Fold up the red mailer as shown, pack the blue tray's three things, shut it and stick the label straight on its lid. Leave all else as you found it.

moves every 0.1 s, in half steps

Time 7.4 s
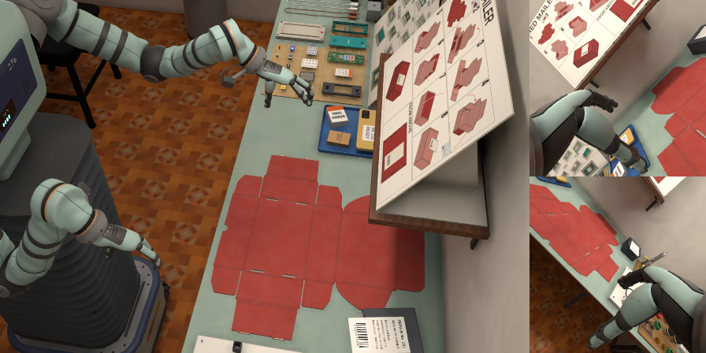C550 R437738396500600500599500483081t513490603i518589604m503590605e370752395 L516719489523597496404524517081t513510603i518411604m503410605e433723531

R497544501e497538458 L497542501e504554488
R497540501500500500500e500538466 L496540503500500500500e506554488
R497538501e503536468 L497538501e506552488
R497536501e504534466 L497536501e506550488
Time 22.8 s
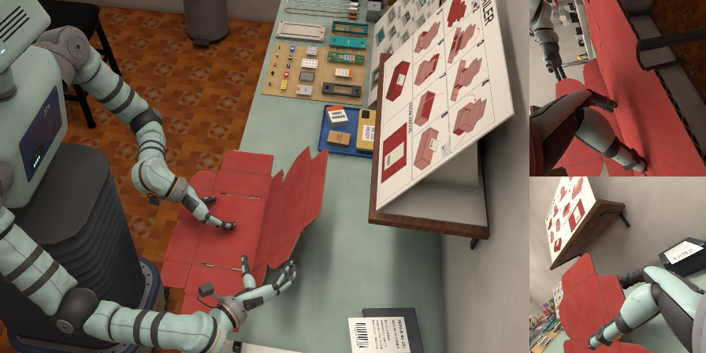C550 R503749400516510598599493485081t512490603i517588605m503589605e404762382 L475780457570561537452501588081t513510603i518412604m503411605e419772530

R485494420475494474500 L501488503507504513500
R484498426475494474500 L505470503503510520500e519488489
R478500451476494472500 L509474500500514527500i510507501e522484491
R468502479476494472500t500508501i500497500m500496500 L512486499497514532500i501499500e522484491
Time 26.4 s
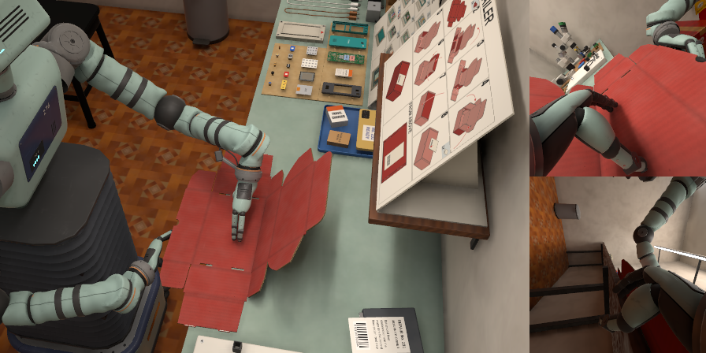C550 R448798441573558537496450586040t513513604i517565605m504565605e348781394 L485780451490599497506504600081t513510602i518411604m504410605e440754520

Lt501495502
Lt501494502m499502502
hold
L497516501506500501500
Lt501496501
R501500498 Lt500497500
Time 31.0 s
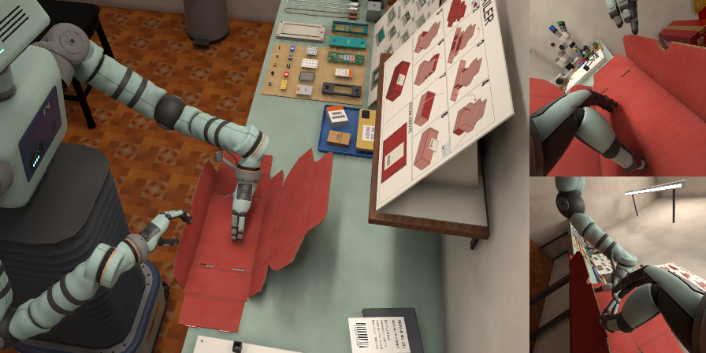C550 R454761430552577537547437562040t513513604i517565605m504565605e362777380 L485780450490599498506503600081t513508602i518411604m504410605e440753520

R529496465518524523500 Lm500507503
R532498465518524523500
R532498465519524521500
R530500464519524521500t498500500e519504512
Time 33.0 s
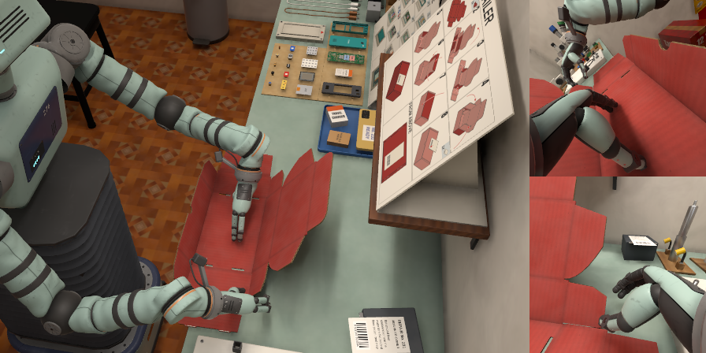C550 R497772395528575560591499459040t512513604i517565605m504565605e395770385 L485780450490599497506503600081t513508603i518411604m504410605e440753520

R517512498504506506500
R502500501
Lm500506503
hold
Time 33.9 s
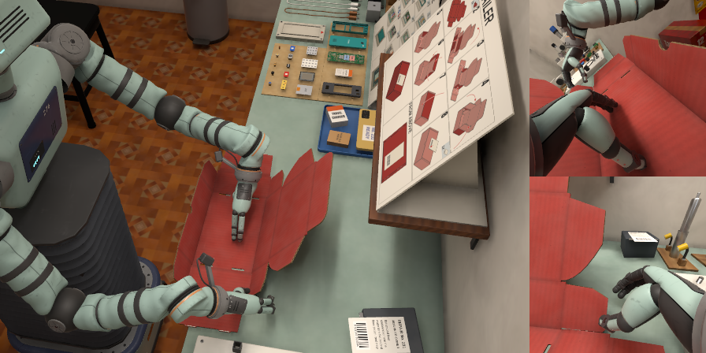C550 R498773397528575560591500458040t512513604i517565605m504565605e397769387 L485780450490599497506504600081t513508603i518411604m503410605e440754520

R489496548 Lt499498500
R464484540
R447480529503496499500
R443482520505490498500
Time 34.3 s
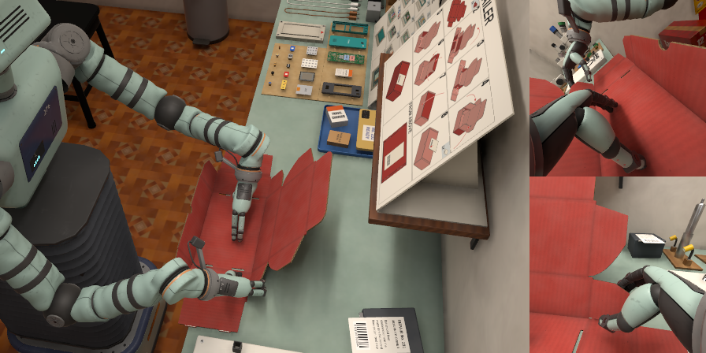C550 R492771405529575560591499458041t512513604i517567605m504565605e392773391 L485780450490599497506504600081t513508602i518411604m503410605e440754520

R454492519511482497500e470514498
R470500523518474496500i500497500e479508496
R483504529521472495500
R489506535521472495500
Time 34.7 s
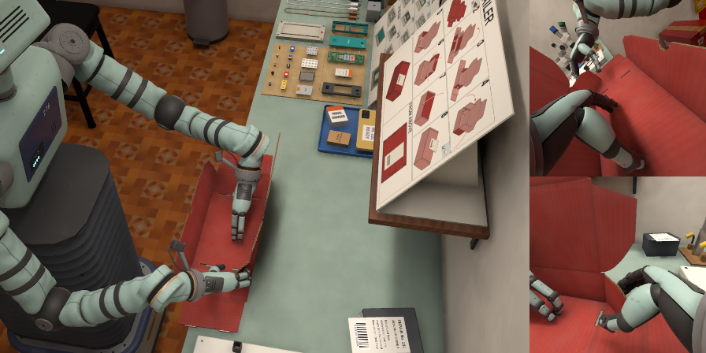C550 R484770411520566572596499474041t512513604i517567605m504565605e387775390 L485780450490599497506504600081t513508602i518411604m503410605e440754520

R499510551521480495500i501497500
R509512565518490496500i501497500e503502513 Lm501506502
R526516567512494499500e514496507
R538518558e528488503
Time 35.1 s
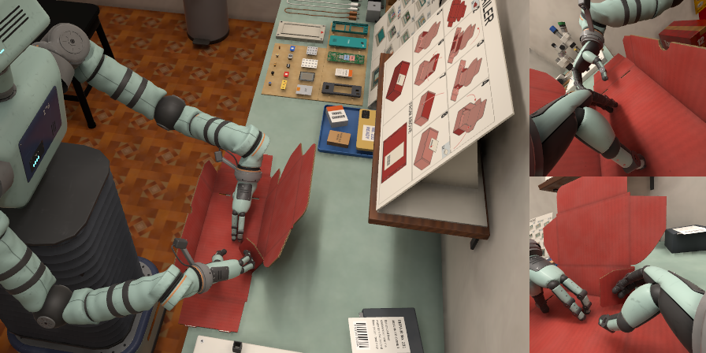C550 R486773424514556582599499484039t512513604i518564605m504565605e388775392 L485780450490599497506503600081t513507602i518411604m503410605e440753520

R529512535i500501500e521490499
R509502509e506496496
R481490472
R460478439i500501500m499501501
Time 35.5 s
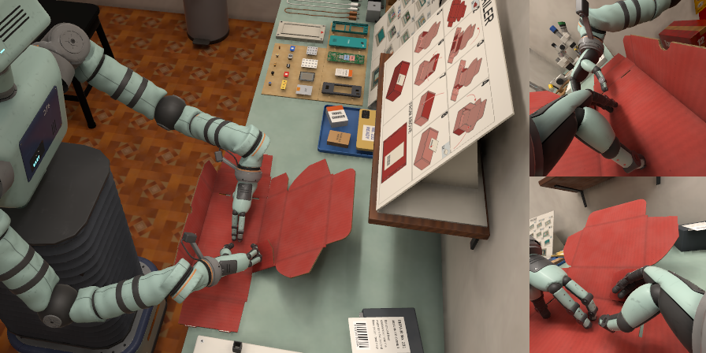C550 R488774426514556582599499484039t513513604i518565605m504565605e389774390 L485780450490599497506503600081t513507603i518411604m504410605e440753520

R461478419
R470484410
R468492409500500500500e470490453
R461496415e463494458
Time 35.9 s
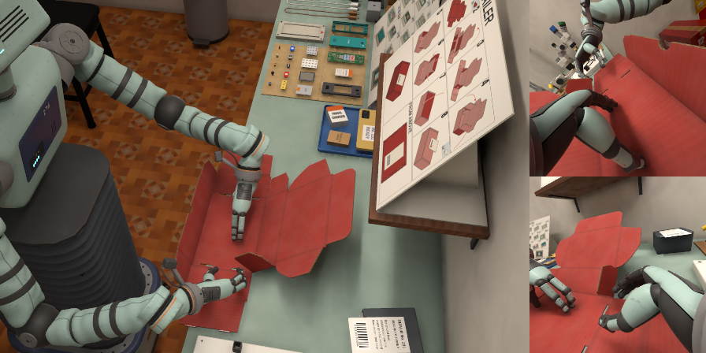C550 R480771407514556582599499484040t513513604i518565605m503566606e381773378 L485780450490599497506503600081t513507603i518411604m504410605e440753520

R445500431e449498463
R429502450e435502473
R418502480e422508489 Lm500506502
R412504509e417512504
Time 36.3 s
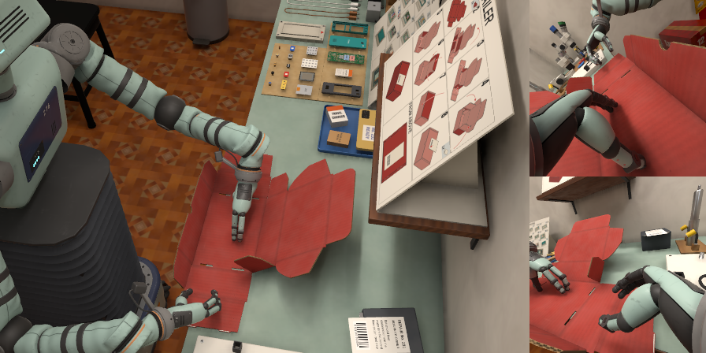C550 R465771396514556581599499483040t513513604i518565605m503566606e367773373 L485780450490599497506503600081t513507603i518411604m504410605e440753520

R423504532
R441504549 Lt500498501
R478502556497498501500
R512496556495498502500
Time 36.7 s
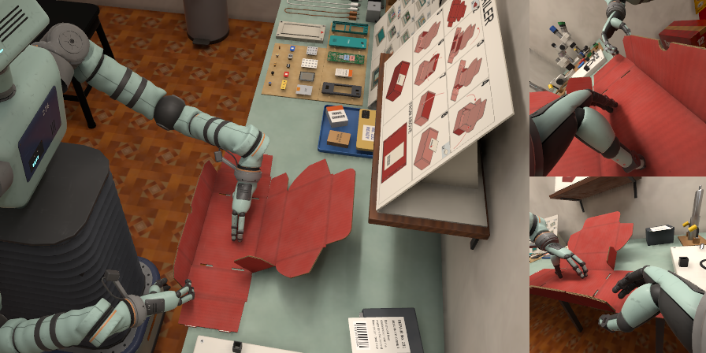C550 R452772405514557581599499483040t513513604i518565605m503566606e355776377 L485780450490599497506503600081t513507603i518411604m503410605e440753520

R535492536483500502500e550502503
R548488511472500506500e567492487
R555488503475500505500
R556492509485500503500
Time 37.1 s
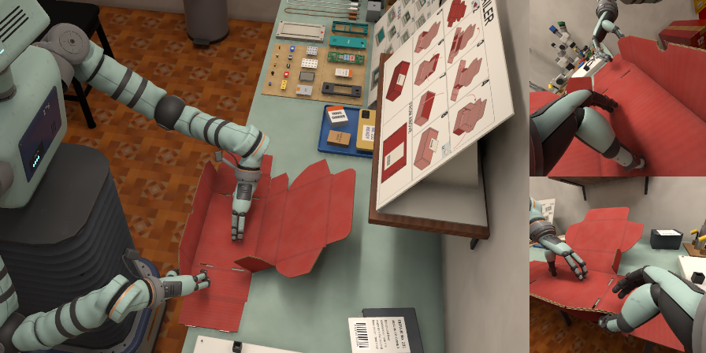C550 R462771409512569571599500484042t512512604i518565605m503566606e368775375 L485780450490599497506503600081t513507603i518411604m504411605e440753520

R549500527504500497500
R540508550523500494500t501502500
R527514566527502496500 Lt500498500
R513516574522502496500t502503500e502524566
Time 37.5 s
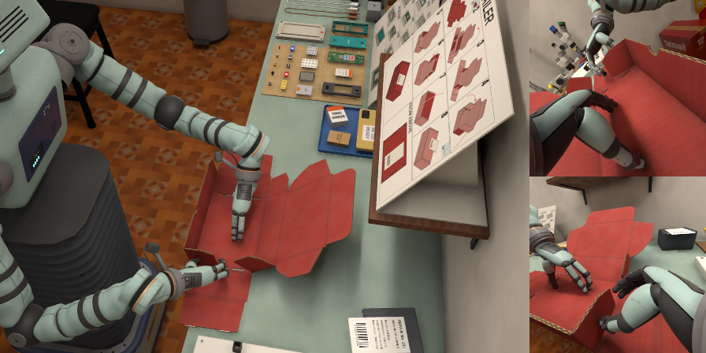C550 R471773418513561578599500484041t512512604i518565605m503566606e375776382 L485780450490599497506503600081t513508603i518411604m503411605e440753520

R492518572513500497500e485524564
R475518566
R479510541
R493502510t501499500
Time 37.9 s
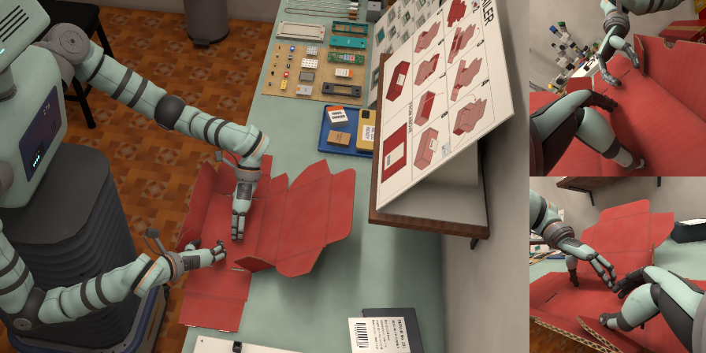C550 R468776432514556581599499484038t513515604i518565605m503566606e371780393 L485780450490599497506503600081t513507603i518411604m503410605e440753520

R512490472
R526480441t500498500
R517480423
R500484421t499498500
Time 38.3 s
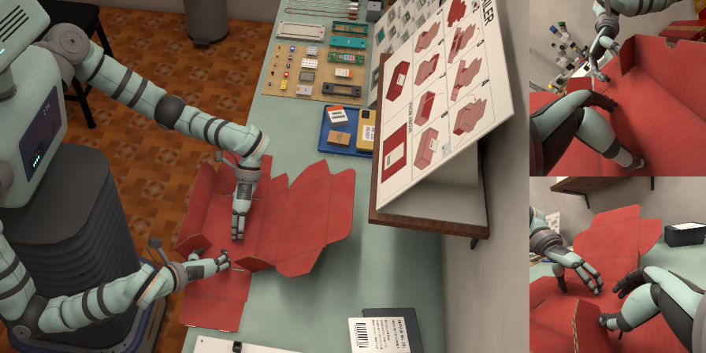C550 R471773421513556582599500484039t514514604i518565605m503566606e374778385 L485780450490599497506503600081t513507603i518411604m504410605e440753520

R495490448 Lt500499500
R498494483
hold
hold
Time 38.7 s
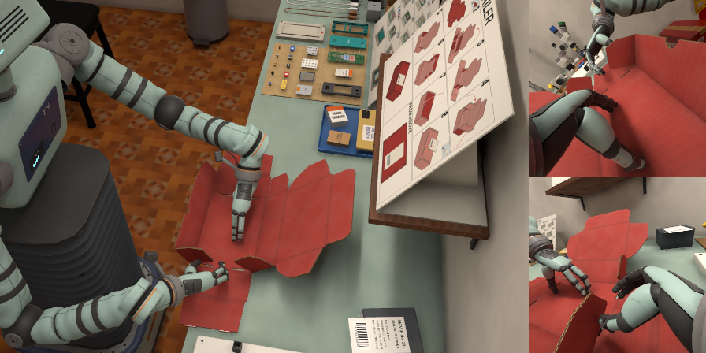C550 R470772414514556581599499484040t513513604i518565605m503566606e373776381 L485780450490599497506503600081t513507603i518411604m503410605e440753520

hold
hold
hold
R499500502
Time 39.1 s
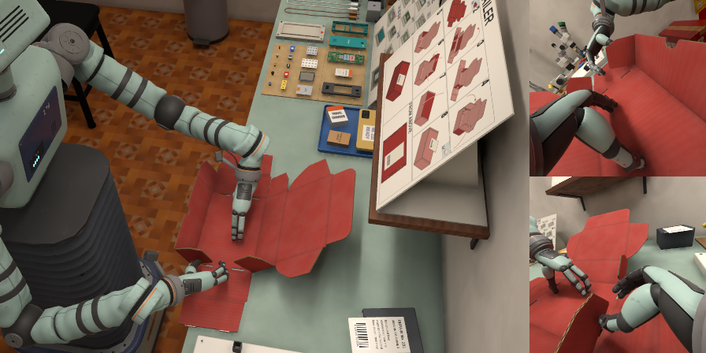C550 R470772414514556581599499484040t513513604i518565605m503566606e373776381 L485780450490599497506503600081t513507603i518411604m503410605e440753520

hold
hold
hold
R502456496e516492490 L501478521
R503420499t499497500i500503500m501502499e532482478 L503442538t500491504i500505501m500506501
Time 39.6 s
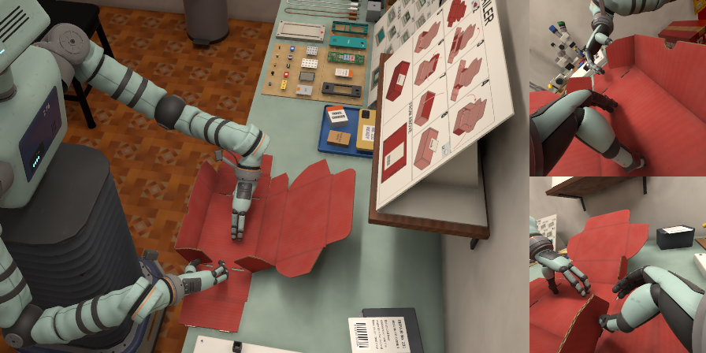C550 R471769414514556581599499484040t513513604i518565605m503566606e374776380 L486779452489599498506502600081t513507603i518411604m503413606e441753521

R513426531t499492500i500509500m501508499 L507428560t500485502i500511501m500506499
R522448566t500487500i500514500m500513499 L511442580501496503500t500485501i500514501m500508499
R530468585498500499500t500483500i500516500m500517500 L514460577496484507500t500493499i500512500m500509499
R532486586493500501500t500483499i500515499m500517500e554498548 L516476560493472510500t500495499i500511500m500511500e492506541
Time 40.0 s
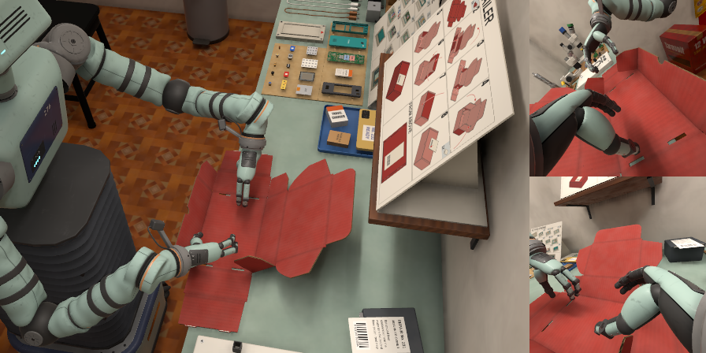C550 R476757426514557581599499484066t513501605i518579606m503579605e385773382 L488766466487599497500503600056t513492605i518425606m504423606e443749533

R525506569483500502500m500511500 L516490540491466509500t500496500i500509500m500512500
R515522546471502503500i500505499 L514500525490464511500t500495500i500504500m500505500
R506528528465502502500 L512502520490464511500i500503500m500505500
R502532519464500504500 L512502520491464509500t500487498i499508499m500504499
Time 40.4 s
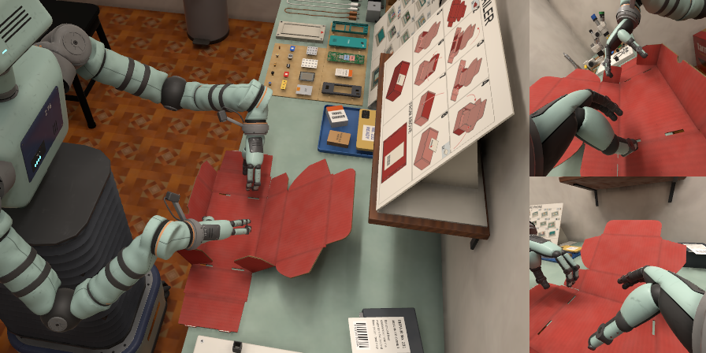C550 R480762437513572569599499483081t512489603i518589604m504589605e393772388 L492766473482597486473509596043t513488605i518433606m504432606e440753539

R501534516463500506500 L512502520491466509500t499500500i500502500m500502500
R501536516464500504500 L512500520488466510500t500502500
R502534514464500504500 L512502520488464510500i500497500
R500534513464502504500 L511502519490464511500t500502500e477522506
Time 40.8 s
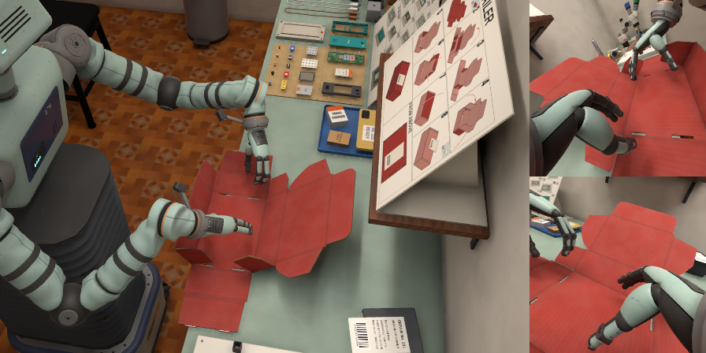C550 R480770439510588546599498484081t512489603i518590604m504589605e397770390 L495766477480594473448514584039t513486605i518435605m504434606e435757543

R500538513469502504500 L511502519490464511500
R499544511476500503500 L511502519491464509500
R499538506 L512502520491466509500
R497528501497500501500 L511502519488466510500
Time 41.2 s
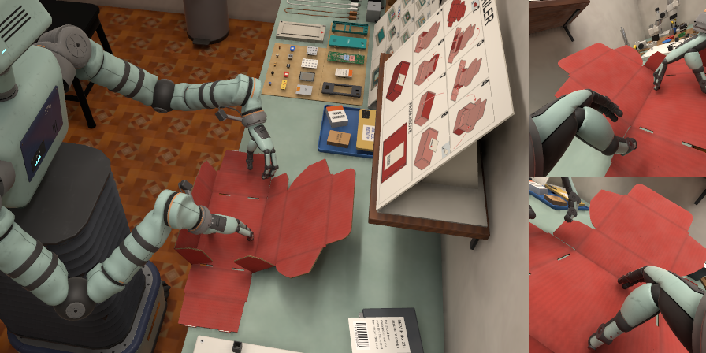C550 R481780441508595530599497484081t512489603i518590604m504589605e398770393 L498767481482590461426514566040t513487605i517435605m504434606e430761545

R496516498 L511500517488464510500
L513502518490464511500
L513504518490466511500e482518495
Rm498498502 L513504518491464509500
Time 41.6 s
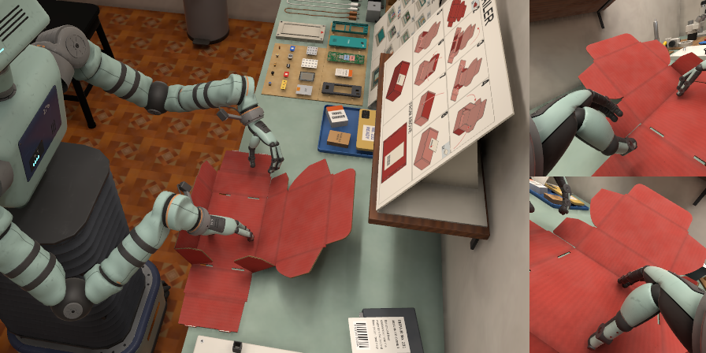C550 R480780441509595530599495483081t513489603i518590604m505591604e398770393 L501768485487585449410512543040t513487605i517435605m504434606e426764546

Rm497498502 L514502516491464509500
L513502518490464511500
Rm497498502 L511502517490464511500
L511502517491466509500
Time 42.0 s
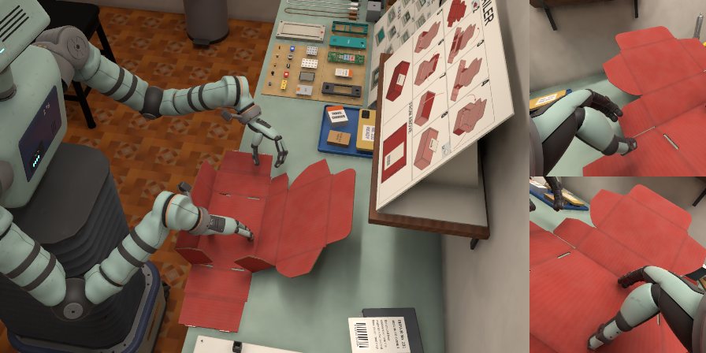C550 R481780441510595529598495483081t513489603i518590604m505590604e398771393 L504768489496580440401507515040t513487605i517435605m504434606e422768545

Rm496498502 L511502517491466509500
Rt500501500m496498502 L515506514491466509500
L535526498492474507500
Rm496498502 L552542482495484504500
